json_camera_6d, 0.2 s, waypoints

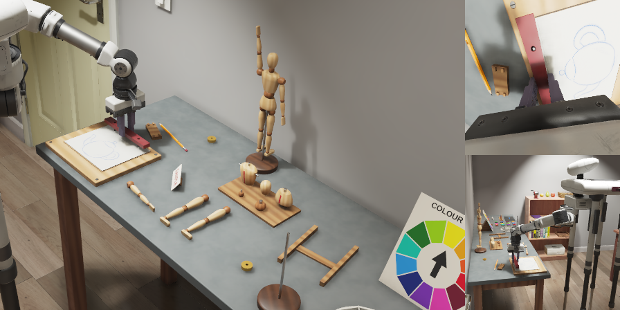R -321 -74 1939, -6 83 55, -72 34 -60, 22. Base. Camera 1056, 6 -84 -54
{"arm": {"position": [-0.321, -0.074, 1.939], "rotation": [0.689, 0.439, -0.577, -0.722, 0.345, -0.600], "gripper": 0.022}, "base": [0.000, 0.000, 0.000]}

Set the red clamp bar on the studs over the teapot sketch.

{"arm": {"position": [-0.321, -0.071, 1.941], "rotation": [0.689, 0.439, -0.577, -0.722, 0.344, -0.600], "gripper": 0.000}, "base": [0.000, 0.000, 0.000]}
